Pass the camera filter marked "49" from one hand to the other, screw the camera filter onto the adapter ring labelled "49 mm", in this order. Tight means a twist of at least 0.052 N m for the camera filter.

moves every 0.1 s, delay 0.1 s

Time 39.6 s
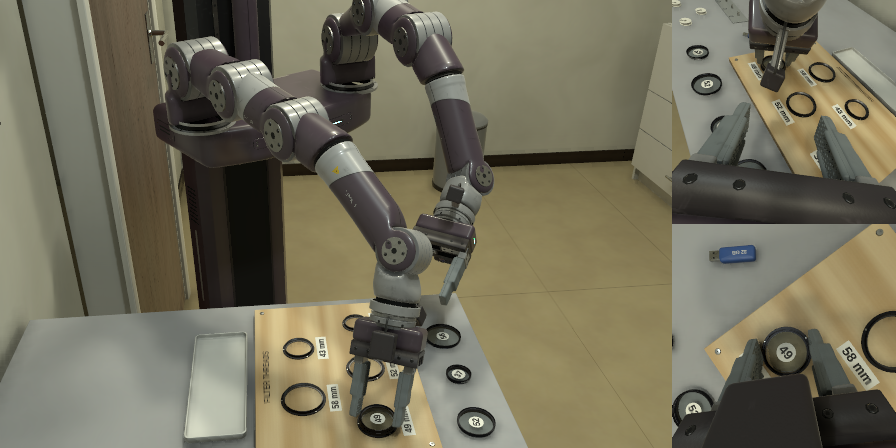C529 R514674425484587453406500533050e483595501 L531652471457547423413500549068e537574558

hold
R499499501
R499498501
R499498501500495500500
R500498501500485500500
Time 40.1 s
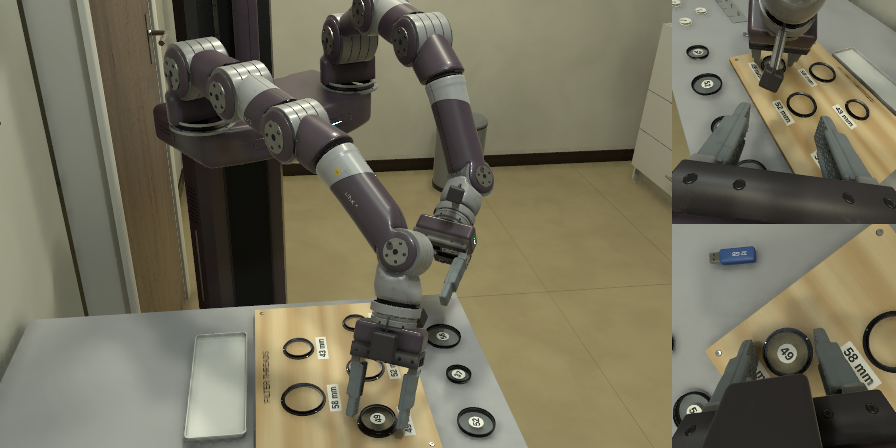C529 R514675424484587452405500531061e483595501 L531652470457547423413500549068e537574558

R501498501500473500500
R502498502500459500500
R503499503500453500500
R502499503500460500500
R501498502500469500500
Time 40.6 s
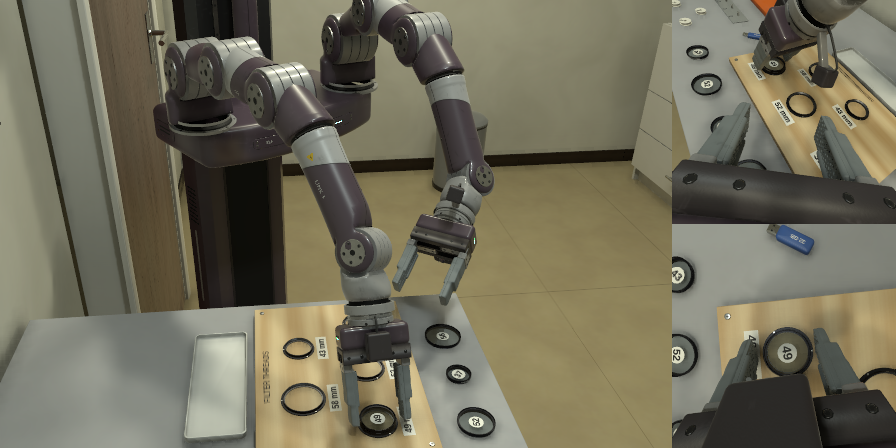C529 R515675425516587453405500467061e476579497 L531652470457547423413500549068e537574558

R501498502500473500500
R501499502500473500500
R501500503500470500500
R502499503500466499500
R503498503500464499500
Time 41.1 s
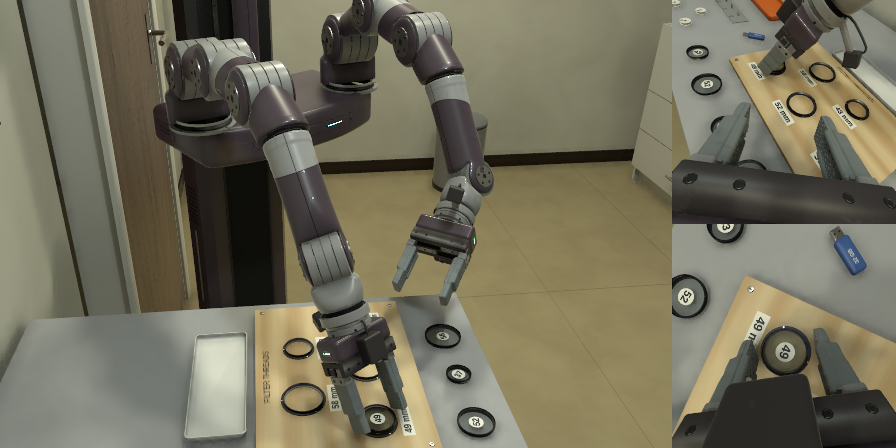C529 R516675425537587467434499425061e469580493 L531652470457547423413500549068e537574558

R502498504500466499500
R502498504500471499483
R501498503500482499500e493523498 Le501502498
hold
hold
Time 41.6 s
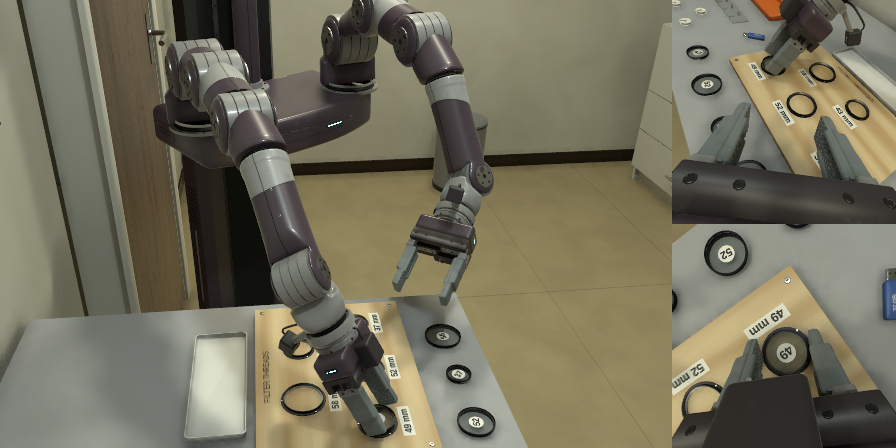C529 R517675426548587485470500405051e464589490 L531652470457547423413500549068e537574558

hold
hold
R499498502500499500504
hold
R499499502499500500500
R499499501499506500500
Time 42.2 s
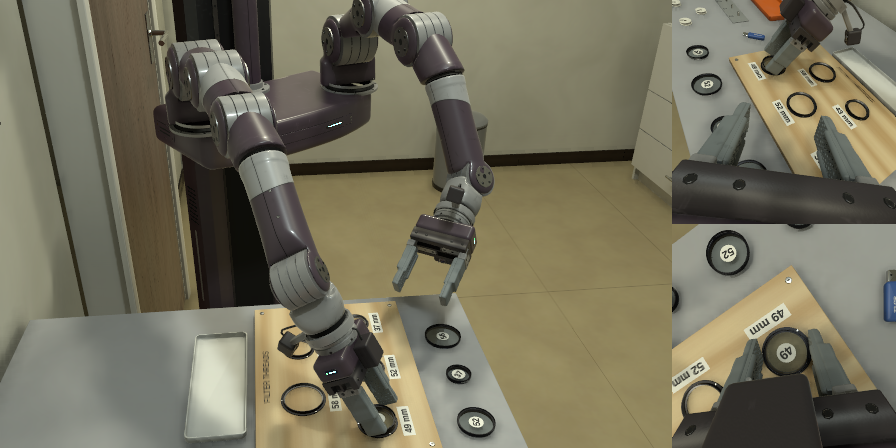C529 R517675426548586486470501405050e464589490 L531652470457547423413500549068e537574558

R499499500499514500500
R499499499500526500500
R499499498500536500500
R499499498500536500500
R499499498500531499500
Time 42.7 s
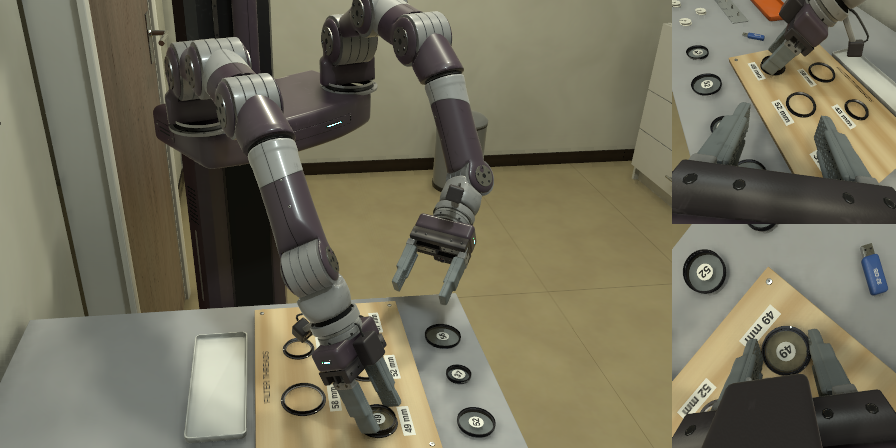C529 R516675426537587467434500425051e470580494 L531652471457547423413500549068e537574558

R500499498500527499500
R500499498500526499500
R500499498500527498500
R500499498499528498500
R499499498499529498500
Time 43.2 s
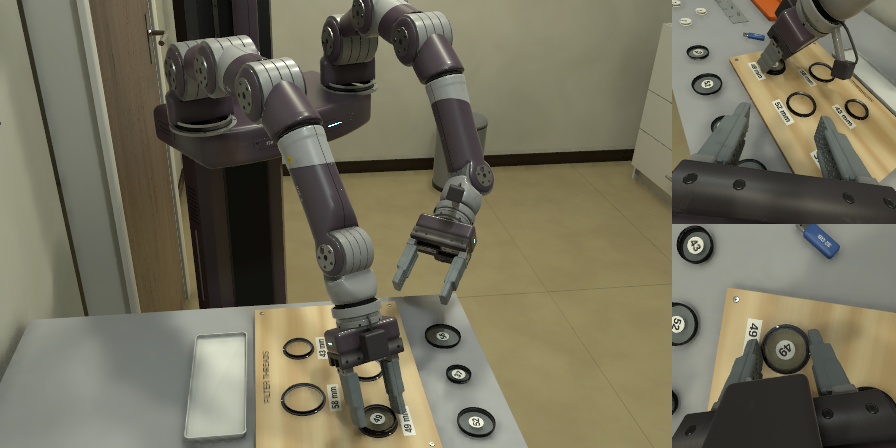C529 R515675425516587454406499465050e477580498 L531652471457547423413500549068e537574558

R498499498500533498500
R497499498500539499500
R497499499499536499500
R498499499499526498511
R498499499499515499500
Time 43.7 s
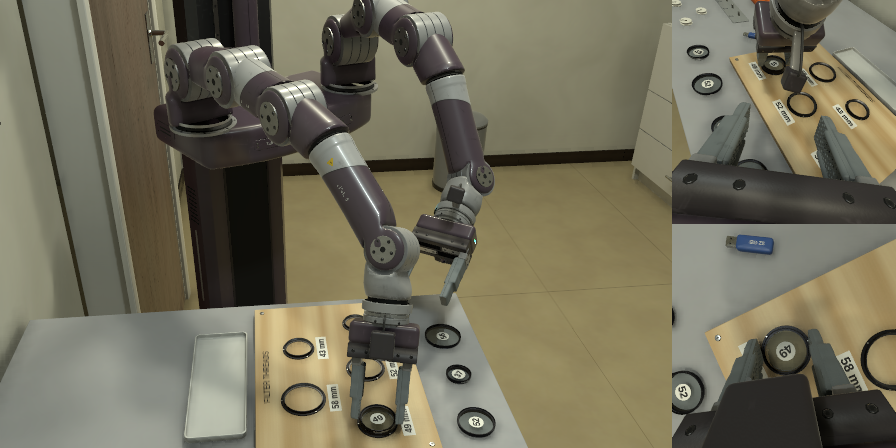C529 R514674425487587452403499525051e483593501 L531652470457547423413500549068e537574558

R499500501499506499500
R500499501499494500500
R501498501499482500500
R501498501499469500500
R502498502500458500500
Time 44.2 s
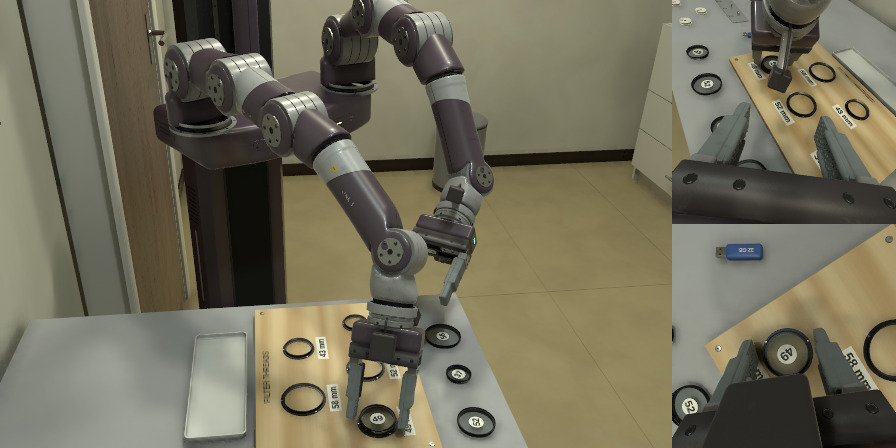C529 R514675424492587451401500517061e481587500 L531652470457547423413500549068e537574558

R503498503500456500500
R502498502500464500500
R501498502500471500500
R501499502500474500500
R500499502500474500500
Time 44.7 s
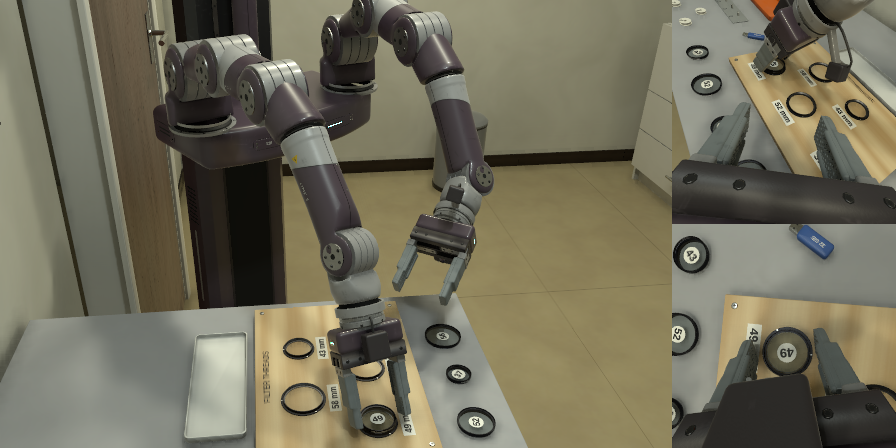C529 R516675425523587456411500454061e474578496 L531652470457547423413500549068e537574558

R501499503500471500500
R503498503500468499500
R503498503500466499500
R502498503500467499500
R502498504500470499483e490522492
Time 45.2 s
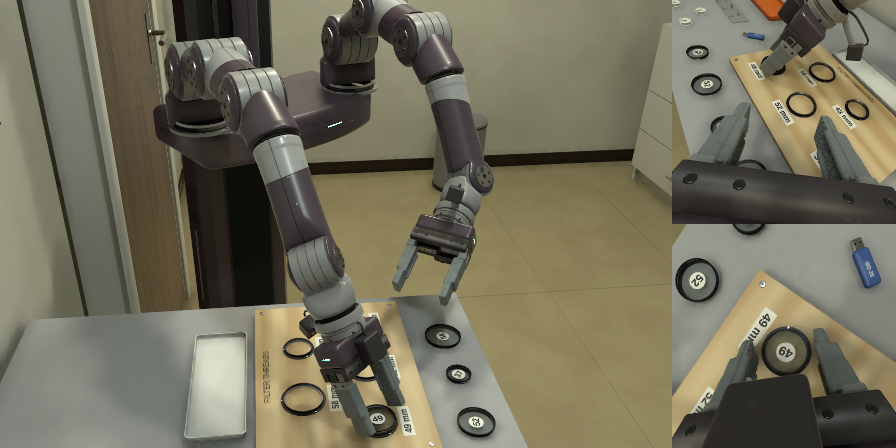C529 R516675426542587474448500414061e466584491 L531652470457547423413500549068e537574558

R501498504500480499500e495517493
R500499503500491500500
hold
hold
R499499502500505500500
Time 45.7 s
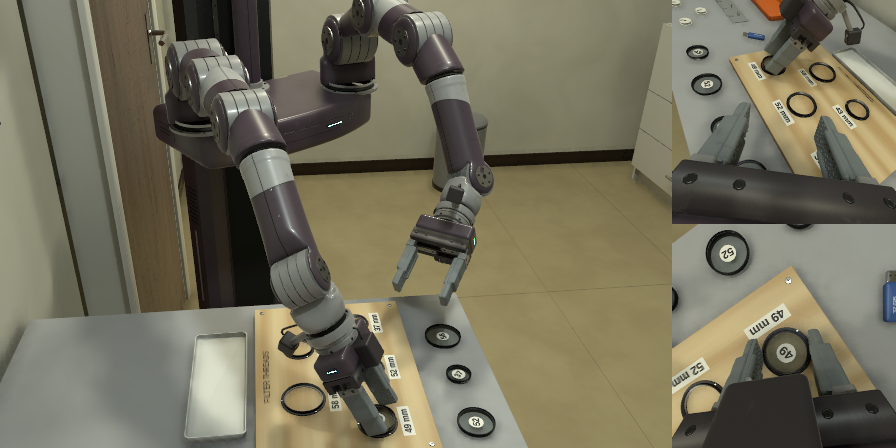C529 R517674426548587485470500405050e465588490 L531652470457547423413500549068e537574558

R499499501500512500500
R499499500500523500500
R498499499500534500500
R498499499501536500500
R498499500501531499500
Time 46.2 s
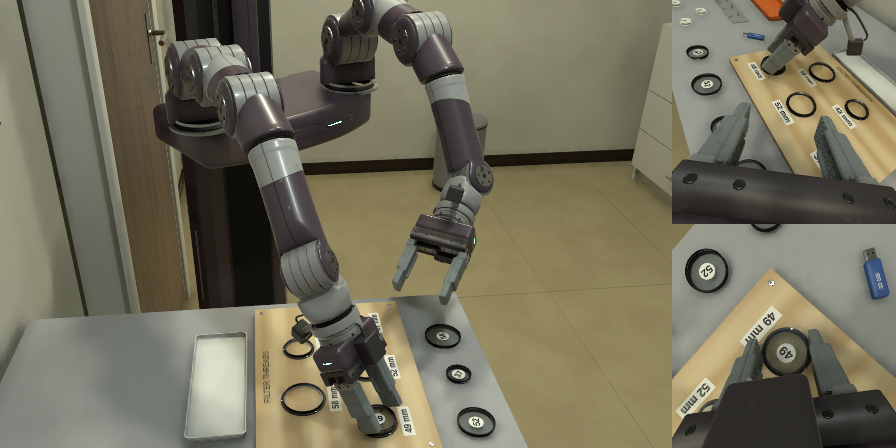C529 R516674425538587468436499423050e470580493 L531652470457547423413500549068e537574558

R498499500500527499500
R499499500500525499500
R499499500501526499500
R499500500501527498500
R498499500500529498500
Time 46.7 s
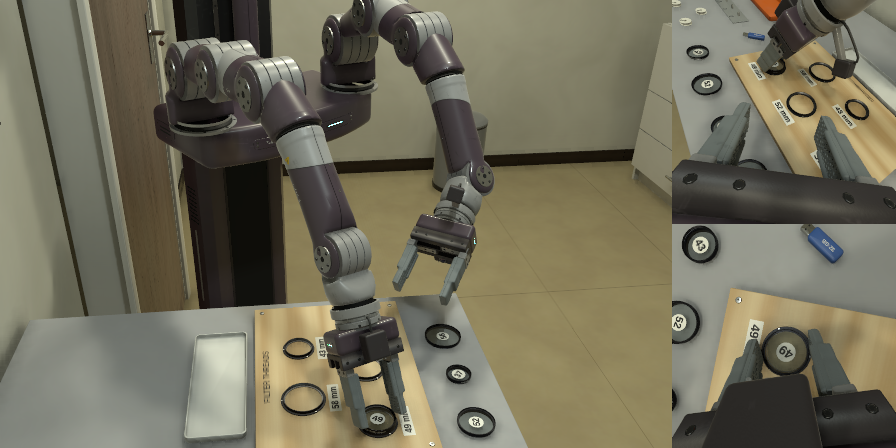C529 R515674425518587454408499462050e476579497 L531652471457547423413500549068e537574558

R498499500500531498500
R497499500500537499500
R497499501500539499500
R497499502500531498500
R498499502500521499500
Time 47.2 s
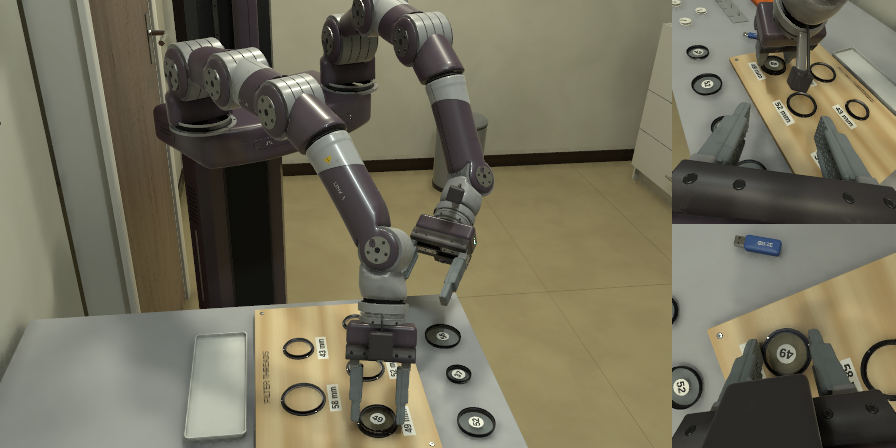C529 R514674424489587451402499520051e483591500 L531652470457547423413500549068e537574558

R499499502500511499500
hold
hold
R500499502499501499514
hold
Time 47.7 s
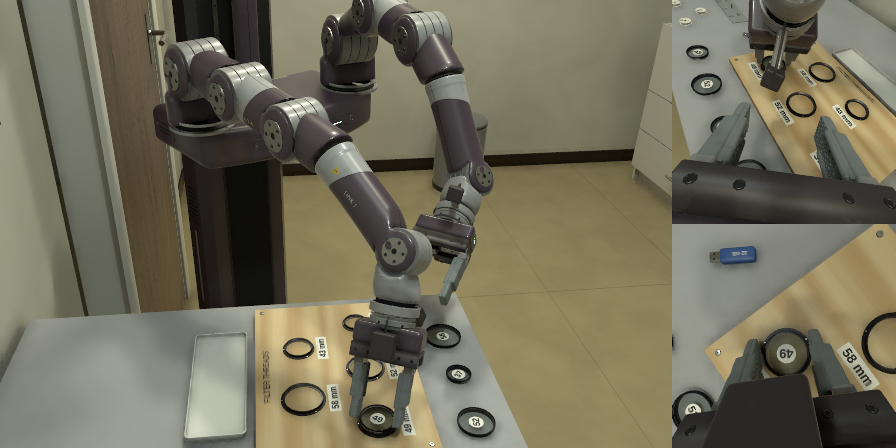C529 R514674424483587453405500533050e483595501 L531652470457547423413500549068e537574558

hold
R499498501500500500500
hold
R499496501
R499493502500500500515
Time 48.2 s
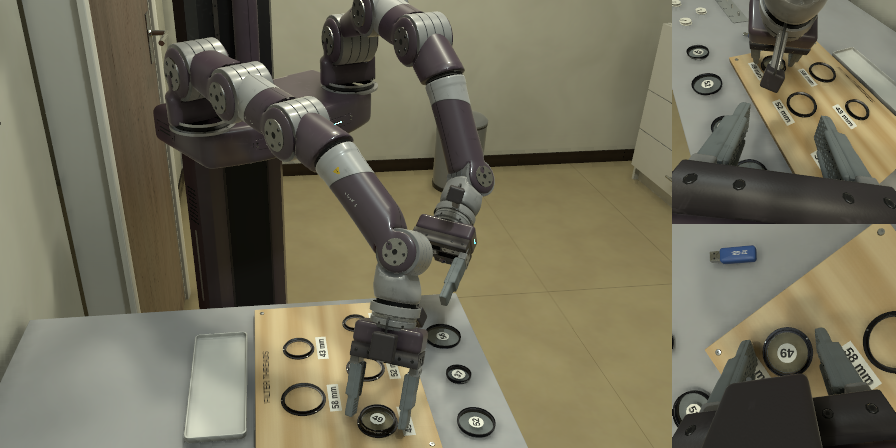C529 R514675424484587453406500533064e484595501 L531652470457547423413500549068e537574558

R499484502
R499475502500500500506
R499466502
R499461503
R499464502
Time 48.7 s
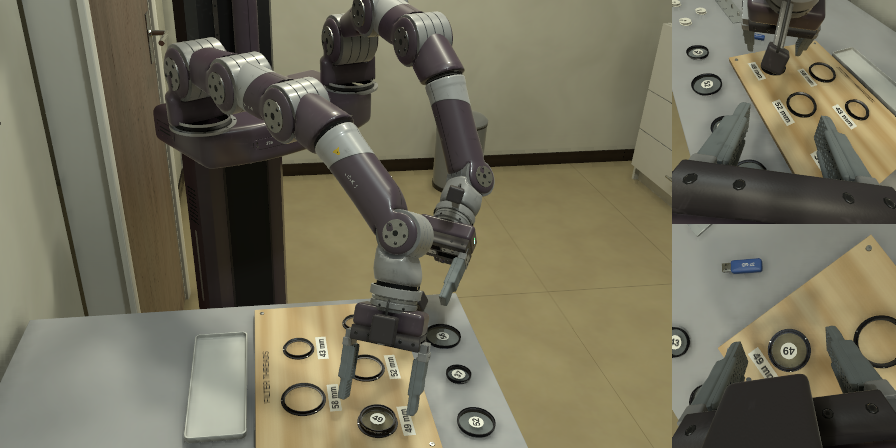C529 R514663424484587453406501533085e483582501 L531652470457547423413500549068e537574558

R499474502
R499486502
R499494502
hold
hold
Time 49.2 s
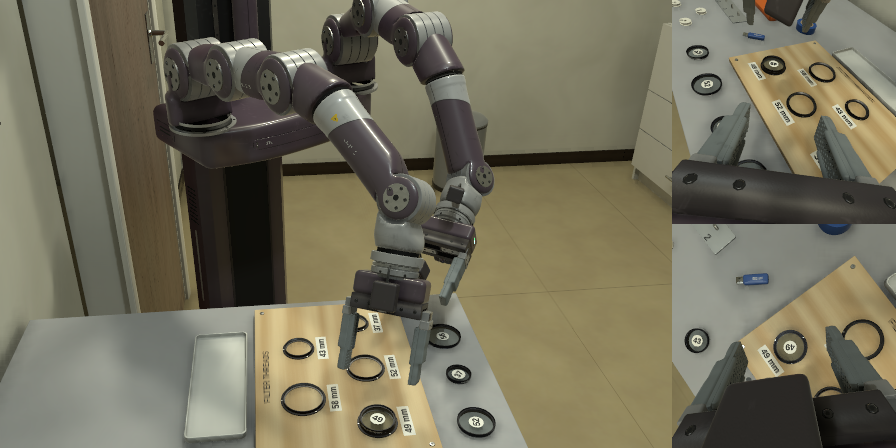C529 R514654424484587453406500533085e483577502 L531652470457547423413500549068e537574558

hold
hold
hold
hold
hold
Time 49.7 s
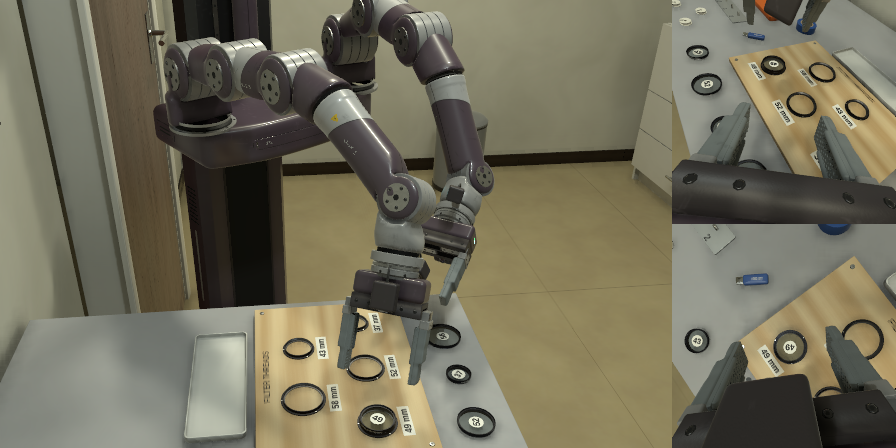C529 R514654424484587453406500533085e483577502 L531652470457547423413500549068e537574558

hold
hold
hold
hold
hold
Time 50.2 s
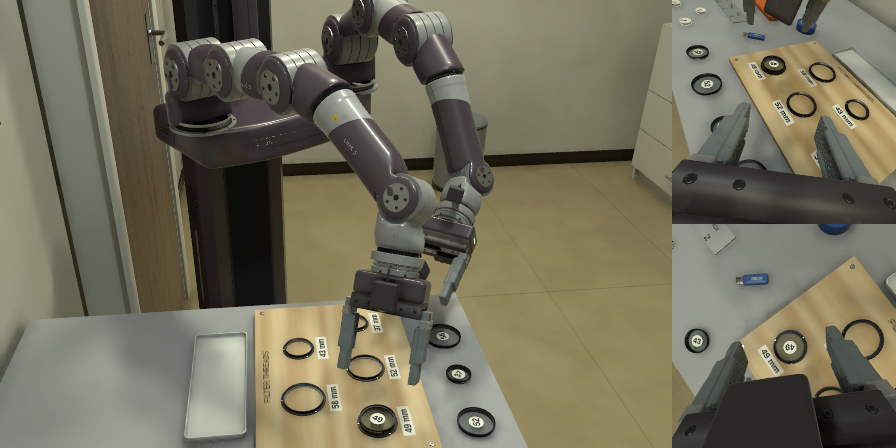C529 R514654424484587453406500533085e483577502 L531652470457547423413500549068e537574558

done
